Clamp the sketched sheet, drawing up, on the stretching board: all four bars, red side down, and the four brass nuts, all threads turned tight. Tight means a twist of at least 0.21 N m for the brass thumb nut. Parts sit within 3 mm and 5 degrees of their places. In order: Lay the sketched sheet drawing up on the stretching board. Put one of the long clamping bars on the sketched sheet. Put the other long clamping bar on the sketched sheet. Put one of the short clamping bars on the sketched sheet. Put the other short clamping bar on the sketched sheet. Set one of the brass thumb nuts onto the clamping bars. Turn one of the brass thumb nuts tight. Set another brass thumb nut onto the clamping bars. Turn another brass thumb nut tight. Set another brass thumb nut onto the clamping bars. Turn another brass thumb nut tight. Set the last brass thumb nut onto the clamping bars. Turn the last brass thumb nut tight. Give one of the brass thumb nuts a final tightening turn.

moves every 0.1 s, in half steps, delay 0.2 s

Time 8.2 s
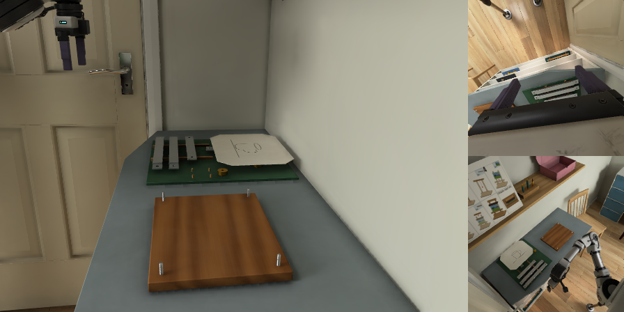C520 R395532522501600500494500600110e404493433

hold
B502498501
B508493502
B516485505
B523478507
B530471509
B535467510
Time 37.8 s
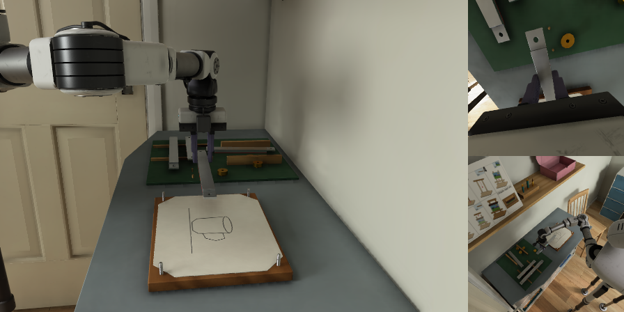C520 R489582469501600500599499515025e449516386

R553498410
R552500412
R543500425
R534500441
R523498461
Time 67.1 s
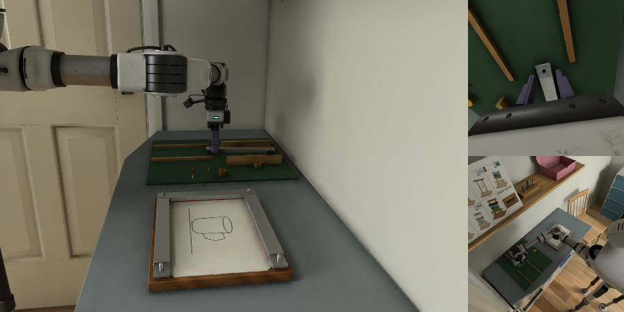C520 R492595536501600500496500600038e469526449

R500500500500500500475
hold
hold
hold
hold
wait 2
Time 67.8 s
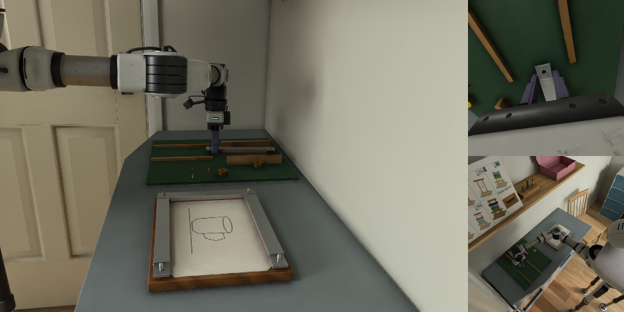C520 R492595536501600500496500600025e469526449

hold
R500496487
R500494475
R501498470
R501504477500500500510
R502504487
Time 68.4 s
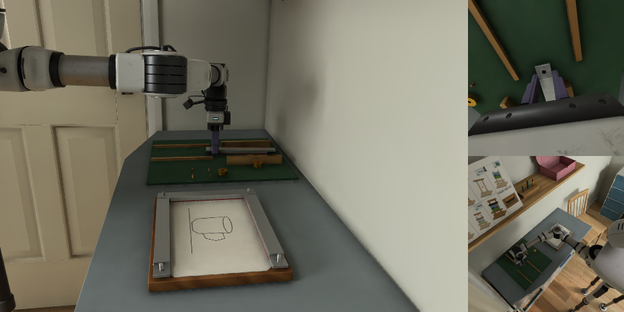C520 R492595532501600500496500600025e469526444

hold
R499500498
R502500499
R517500501
R534500502
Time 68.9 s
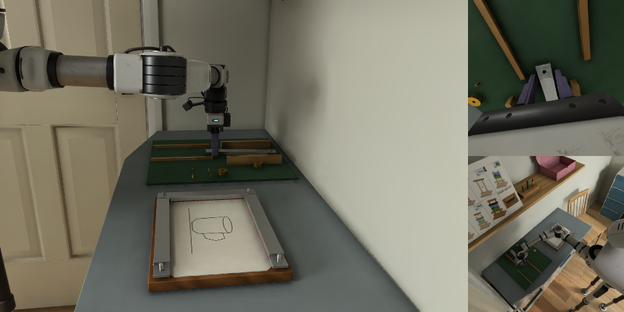C520 R492595530501600500496500600035e469526443

R544500501
R547500502
R540500502
R530500501
R515500501
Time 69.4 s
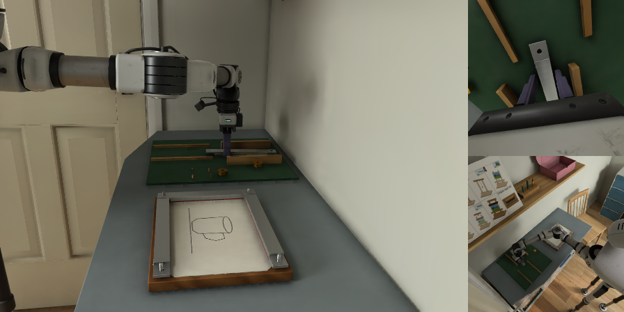C520 R503595530501600500496500600035e469526447

hold
hold
R500500500500500500477
hold
hold
hold
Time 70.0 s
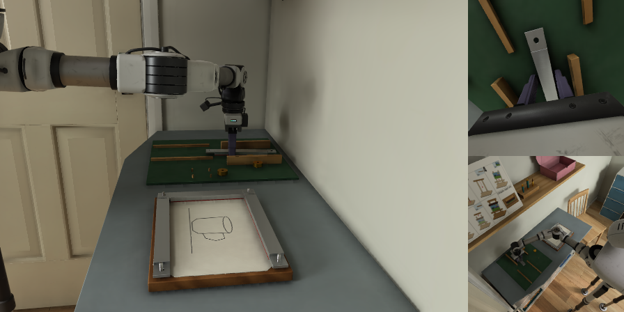C520 R505595530501600500496500600033e469526448

hold
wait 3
R500472500
R501446496500504500500
R502438474499518498500
R502452447500532500500e500480448
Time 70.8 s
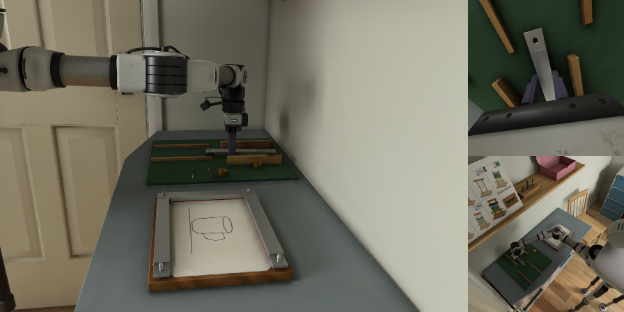C520 R505591530501600500496500600025e469523447

R506472418500550500500e500490420
R506488400500564500500
R505494391500570500500
R505502389501572502500
R507500389500572500500
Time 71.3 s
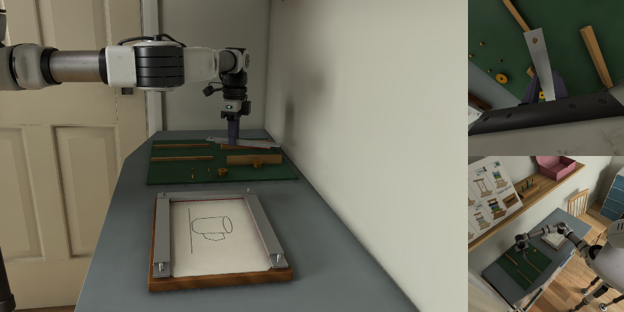C520 R506583511502600500538499592025e467520426

R505498389500570500500
R505496389500570500500
R505498389498572501500
R505500391498572501500
R505498391500572500500
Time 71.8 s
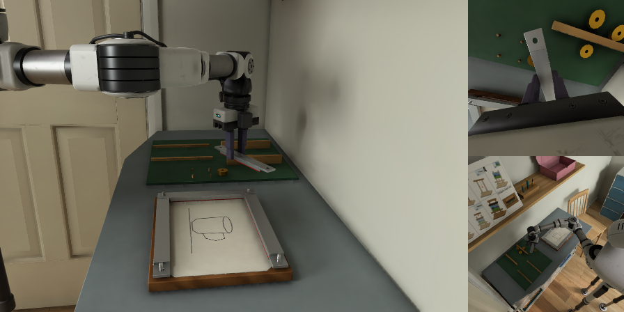C520 R508582480502600500588499548025e459517401

R507496389500570500500
R507498389500570500500
R505498389500572500500
R505498391500572500500
R507498391500570500500
